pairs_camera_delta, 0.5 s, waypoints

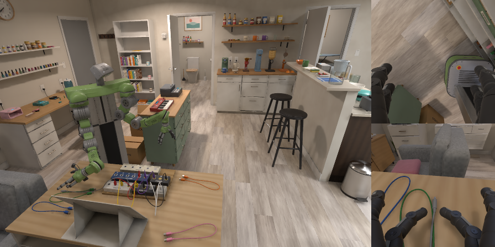R -791 391 1368, -86 47 19, -1 -39 92, 126, tips 18 -83 142, 18 82 143, -18 18 146, -18 -18 147. L -170 151 1856, 3 90 43, -80 28 -53, 126, tips 18 74 147, 18 -74 147, -18 -74 147, -18 74 147. Base. Camera 1775, -4 -90 -43

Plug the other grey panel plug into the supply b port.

R: position x=-1 y=+7 z=+3 rotation rx=+1.8 ry=-0.2 rz=+0.0 thumb thumb_x=+0 thumb_y=+0 thumb_z=+0 index index_x=+0 index_y=+0 index_z=+0 middle middle_x=+0 middle_y=+0 middle_z=+0 ring ring_x=+0 ring_y=+0 ring_z=+0 | L: position x=+0 y=+0 z=+0
